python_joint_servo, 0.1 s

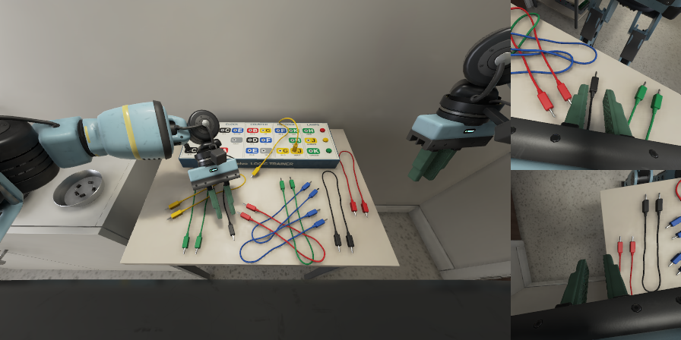R joints 128 64 -92 109 -73 108 -138, 414 -350 957, -30 -3 -95, -9 100 -1, 22. L joints 112 28 -101 91 -47 86 -105, 378 74 846, -73 -25 -64, -32 95 -1, 22. Torso joints 372. Base. Head 0 54. Camera 200 0 1264, 59 0 -81, 0 -100 0
right.servo_j([2.237, 1.123, -1.597, 1.909, -1.273, 1.888, -2.403])
right.gripper.move(0.022)
left.servo_j([1.957, 0.489, -1.757, 1.592, -0.822, 1.496, -1.833])
left.gripper.move(0.022)
torso.move(0.372)
base.move(0.000, 0.000, 0.000)
head.move(0.001, 0.942)

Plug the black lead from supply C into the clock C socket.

left.servo_j([1.922, 0.485, -1.771, 1.631, -0.856, 1.442, -1.816])
